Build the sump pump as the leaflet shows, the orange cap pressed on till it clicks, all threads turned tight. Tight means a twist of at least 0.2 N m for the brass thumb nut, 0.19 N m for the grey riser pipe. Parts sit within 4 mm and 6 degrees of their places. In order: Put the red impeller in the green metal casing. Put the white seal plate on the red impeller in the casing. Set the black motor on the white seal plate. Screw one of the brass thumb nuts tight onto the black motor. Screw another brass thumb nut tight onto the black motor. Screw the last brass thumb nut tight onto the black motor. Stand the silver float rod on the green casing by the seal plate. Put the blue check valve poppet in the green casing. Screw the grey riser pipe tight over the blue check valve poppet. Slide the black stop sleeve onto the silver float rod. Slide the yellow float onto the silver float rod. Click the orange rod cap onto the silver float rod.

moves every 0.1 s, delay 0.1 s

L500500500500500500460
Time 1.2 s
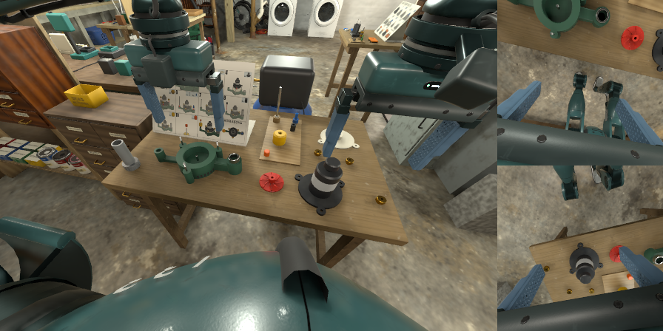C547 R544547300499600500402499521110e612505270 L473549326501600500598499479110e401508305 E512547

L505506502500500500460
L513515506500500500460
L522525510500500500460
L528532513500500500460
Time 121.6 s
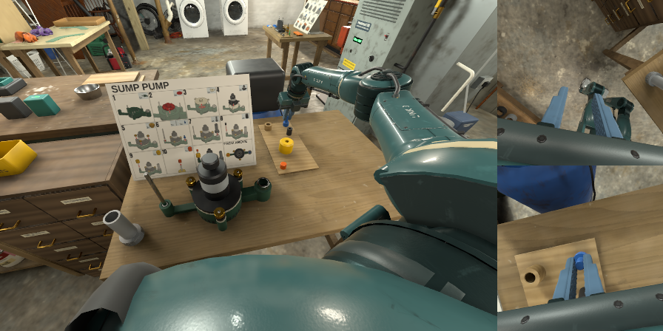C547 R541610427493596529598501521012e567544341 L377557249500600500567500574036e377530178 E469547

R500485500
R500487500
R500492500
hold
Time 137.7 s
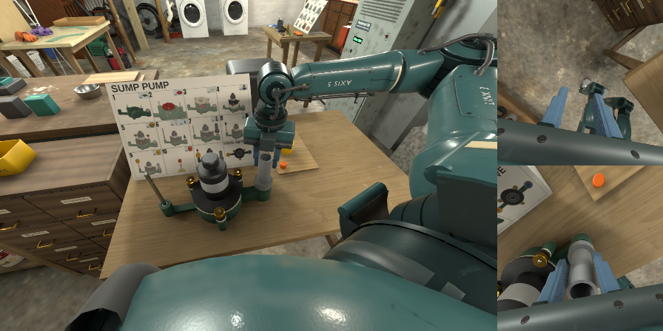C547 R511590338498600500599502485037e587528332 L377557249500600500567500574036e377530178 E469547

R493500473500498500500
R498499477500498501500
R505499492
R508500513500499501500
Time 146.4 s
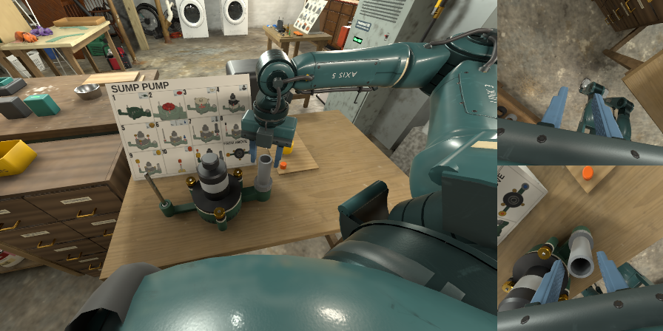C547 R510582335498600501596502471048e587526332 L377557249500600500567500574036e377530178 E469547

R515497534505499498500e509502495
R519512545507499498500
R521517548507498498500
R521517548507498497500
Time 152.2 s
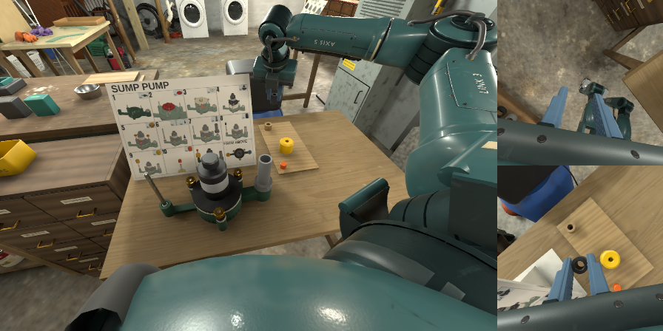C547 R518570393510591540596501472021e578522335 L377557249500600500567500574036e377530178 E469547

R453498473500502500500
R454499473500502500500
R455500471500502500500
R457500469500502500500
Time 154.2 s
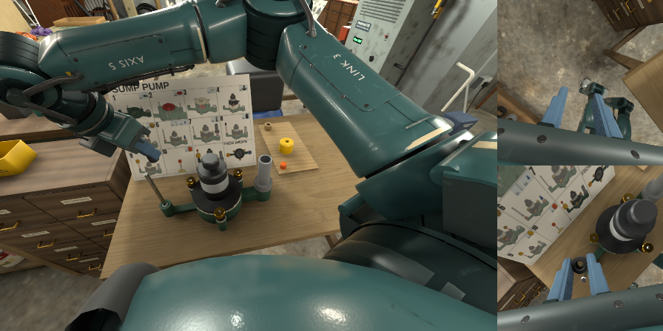C547 R447569325516591537591500459021e509513329 L377557249500600500567500574036e377530178 E469547

R495501492499500500500e494497495
R490502484e487494489
R490503484e487493488
R493504489e491494491
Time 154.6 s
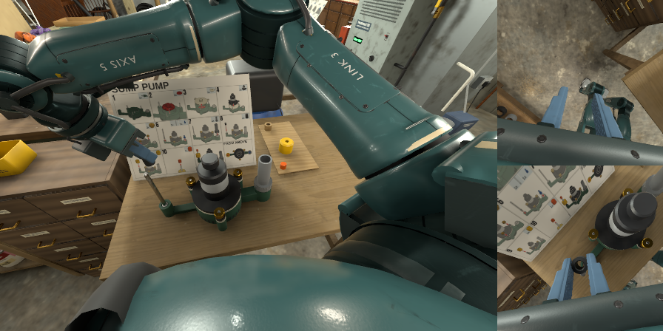C547 R445569322516592536591500459021e506511327 L377557249500600500567500574036e377530178 E469547

R496506495
R498508498499500500500
R499508499
R500507500
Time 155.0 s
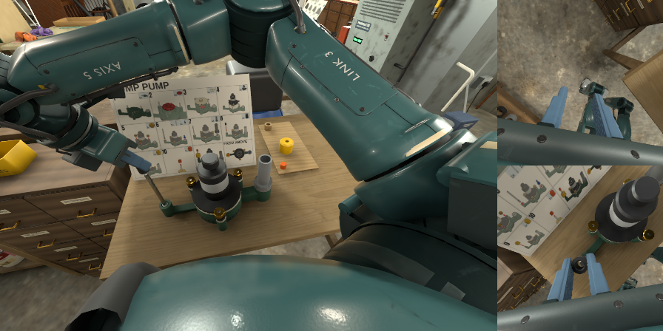C547 R443572319517592536591500459021e504511324 L377557249500600500567500574036e377530178 E469547

R500508500
R500511500
R500517500
R500523500
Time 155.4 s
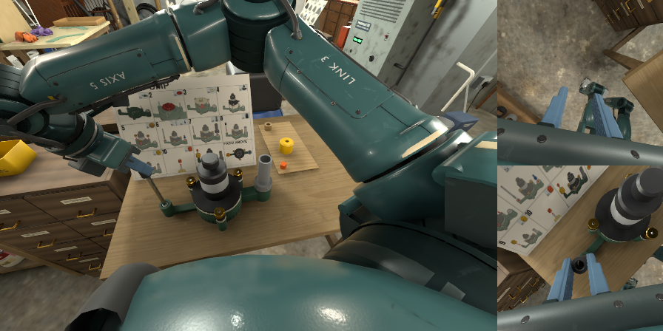C547 R442576319516592536591500459021e503513325 L377557249500600500567500574036e377530178 E469547

R500527499
R500527500
R500527500
R500527500
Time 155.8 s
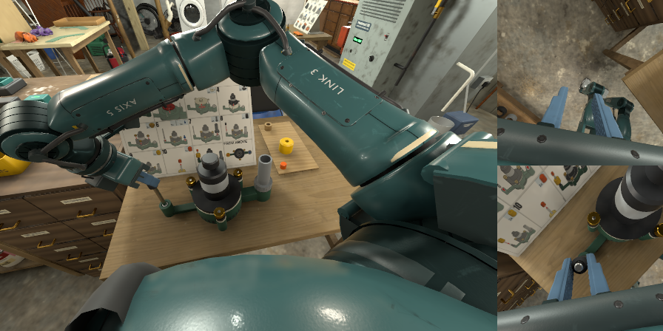C547 R442586319517592536591499459021e501518326 L377557249500600500567500574036e377530178 E469547

R500527500
R500527500
R500526499500499500500
R500523500e497517501
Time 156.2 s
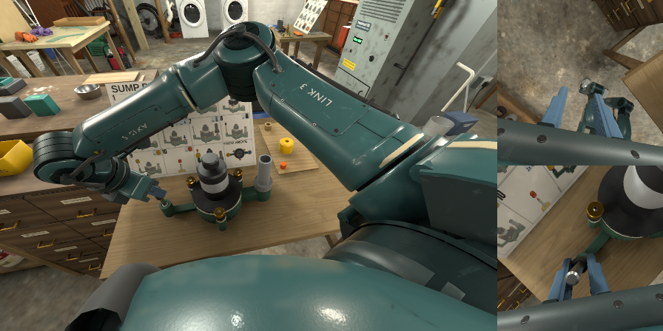C547 R442598319517592536591499459021e500524326 L377557249500600500567500574036e377530178 E469547

R500516500
R500509500
hold
R500501500
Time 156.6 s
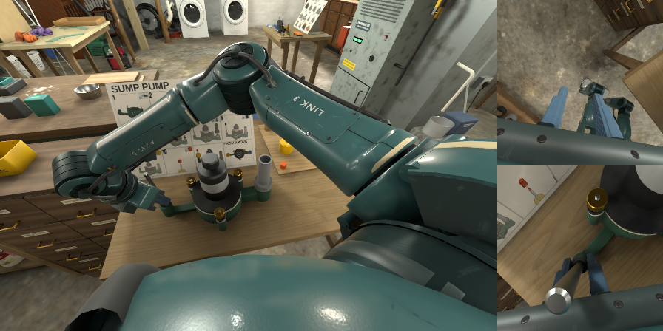C547 R442606319516592536591499460021e499530326 L377557249500600500567500574036e377530178 E469547

hold
hold
R500501500500500500515
hold
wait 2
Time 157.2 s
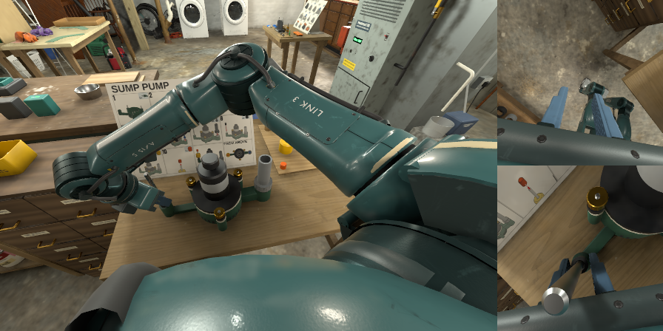C547 R442606319516592536591500460032e498530326 L377557249500600500567500574036e377530178 E469547

R500492500
R500479500
R500466500
R500459500
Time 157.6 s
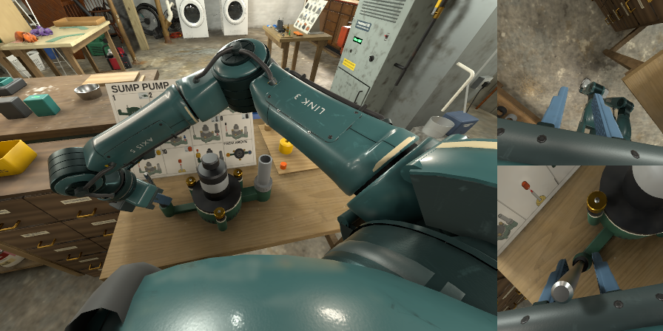C547 R442602319516592536591500460036e499528326 L377557249500600500567500574036e378530178 E469547

R500456500
R500456500
R502458503500501500538
R504460508499501500500
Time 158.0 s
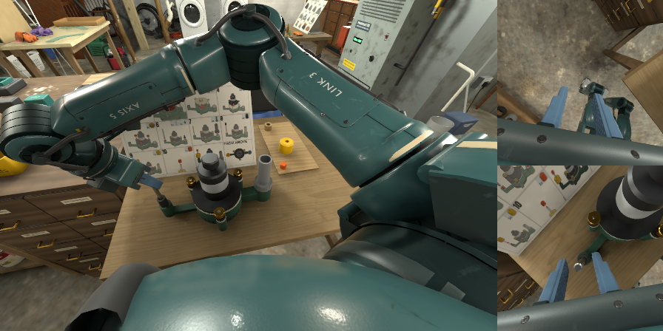C547 R442584319516592536592500460036e502518326 L377557249500600500567500574036e377530178 E469547

R510472519498500500500
R518492533497500501500
R526506542496500502500
R530510544495500502500
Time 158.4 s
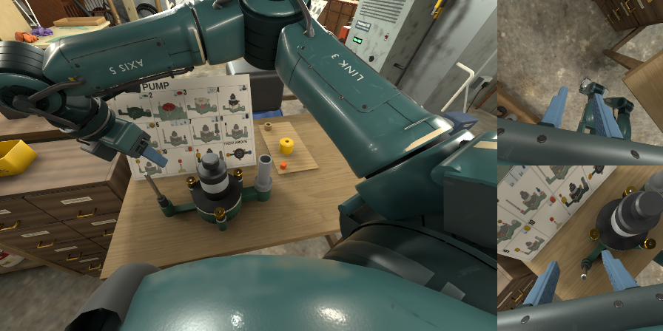C547 R447572327515593534591500459067e510513330 L377557249500600500567500574036e378530178 E469547

R534509539495500502500
R539509534495500502500
R543510530495500502500
R545510526495500502500
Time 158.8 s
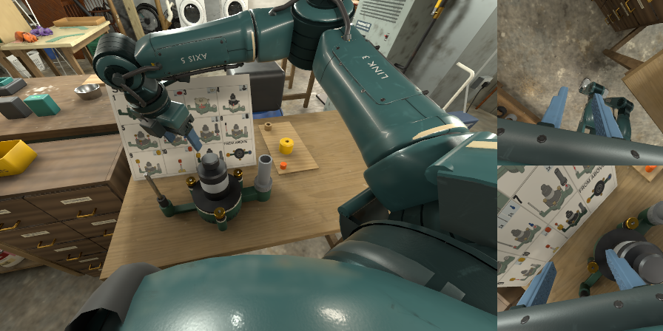C547 R461576344512596527591500460074e529516339 L377557249500600500567500574036e378530178 E469547

R546509525495500502500
R546509525496500502500
R546509524496500502500
R547509524495501502500e545509496
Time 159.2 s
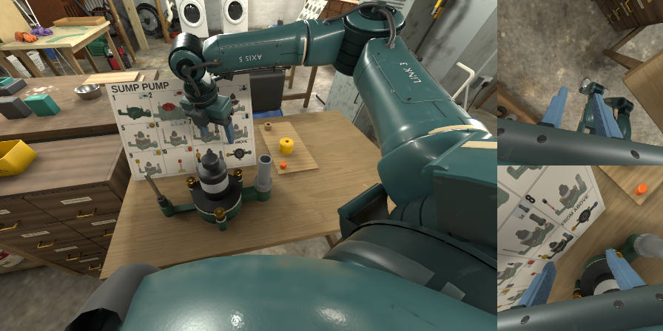C547 R481580356509598520592500460074e551521342 L377557249500600500567500574036e377530178 E469547

R547509524495501501500e542507493
R546509525495500502500
R546509524495500502500
R546509524496500502500
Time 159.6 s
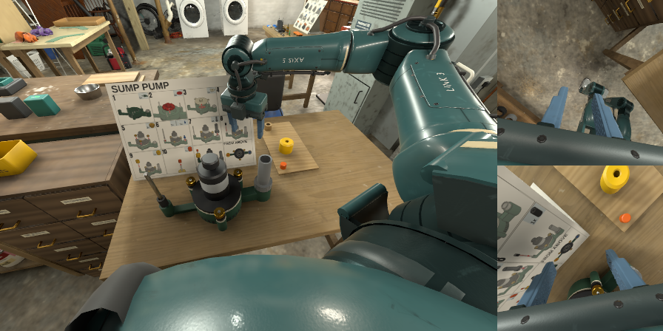C547 R501584366506599513591500459074e570525339 L377557249500600500567500574036e377530178 E469547

R547509525496500502500
R546509525495500502500
R544511523495500502500
R542516522496500502500
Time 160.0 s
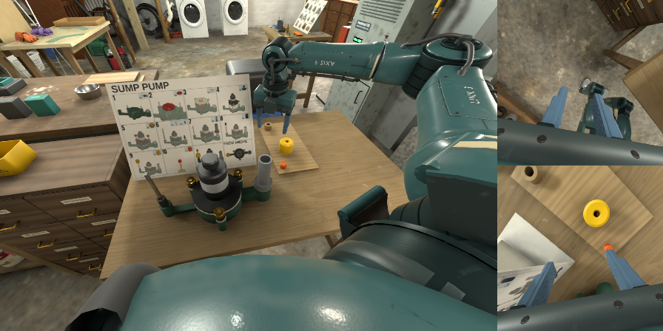C547 R521588377502600506591500459074e584530334 L377557249500600500567500574036e377530178 E469547

R532520516496500501500
R517523508497500501500
R505519503498500501500e499503501
R501509501e498498501
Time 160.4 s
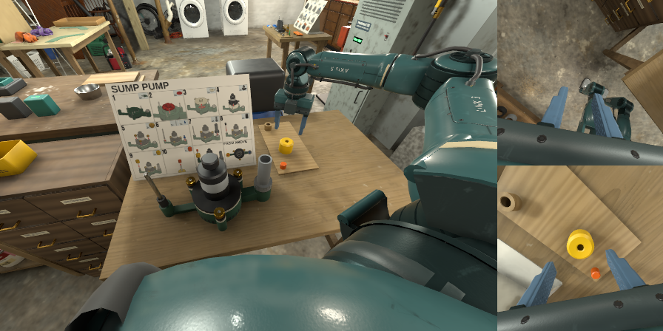C547 R534596384499600500591500460074e588534332 L377557249500600500567500574036e377530178 E469547

Re498497501
hold
hold
hold
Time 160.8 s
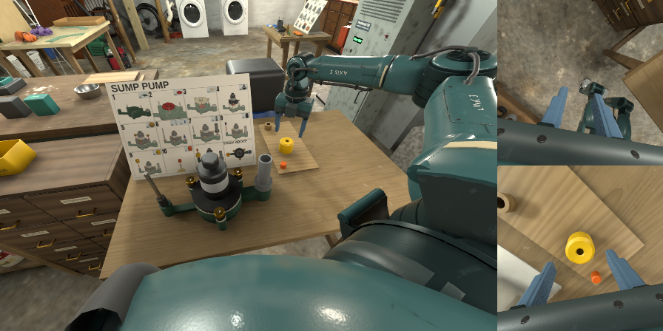C547 R535598385499600499591500460074e588533332 L377557249500600500567500574036e377530178 E469547

R500512500
R499523500500501499500
R500527500
R500524500
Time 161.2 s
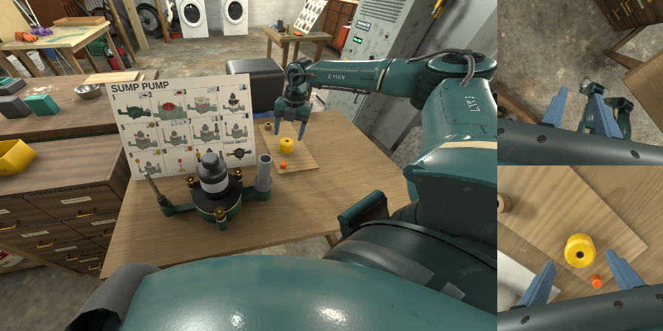C547 R535603385500600499591500459074e587534333 L377557249500600500567500574036e377530178 E469547

R500518499
R500512499
R500506500
R500502500
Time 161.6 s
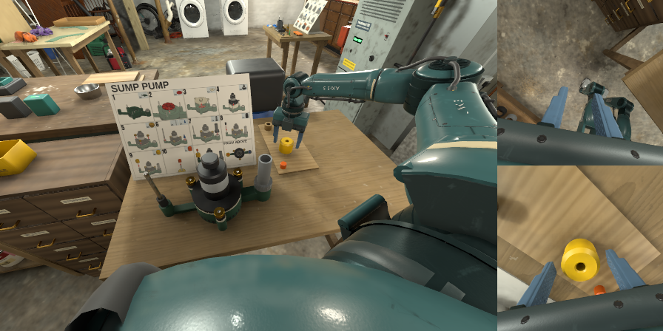C547 R535611384500600499591500459074e586537334 L377557249500600500567500574036e377530178 E469547

hold
R500500500500499500460
R500500500500500500460
R500500500500500500460
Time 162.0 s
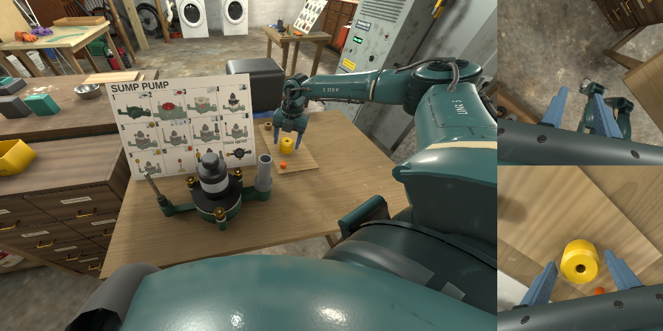C547 R535612384500600499591500459065e586537334 L377557249500600500567500574036e377530178 E469547

R500500500500500500460
R500500500500500500460
R500500500500500500490
R500499500500500500490
R500493500500500500490
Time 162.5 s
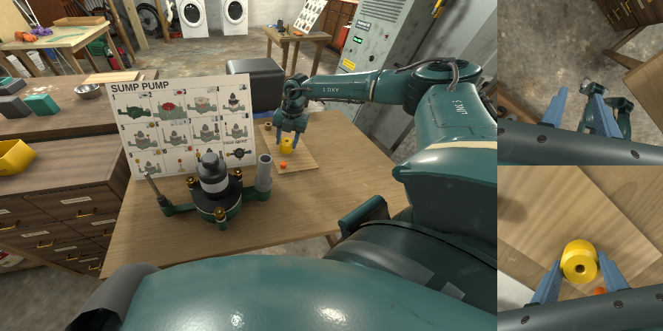C547 R535612384500600499591500459051e586537334 L377557249500600500567500574036e377530178 E469547

R500486500
R500484500
R500487500
R500492500
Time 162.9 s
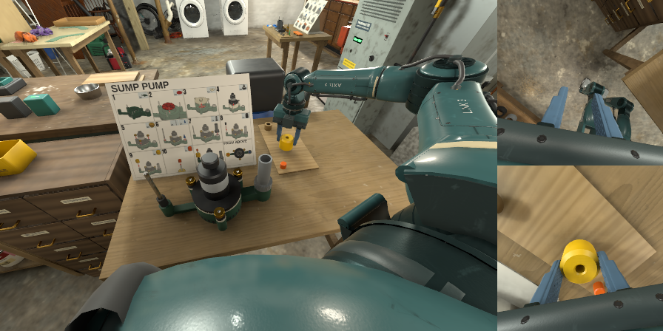C547 R535607384500600499591500459051e587536333 L377557249500600500567500574036e377530178 E469547

hold
hold
hold
R496487498
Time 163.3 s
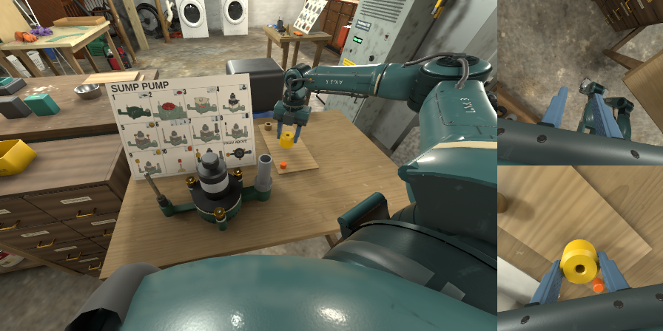C547 R535605384500600499591500459051e587535333 L377557249500600500567500574036e377530178 E469547

R492472494
R489458491
R487452489
R486448489
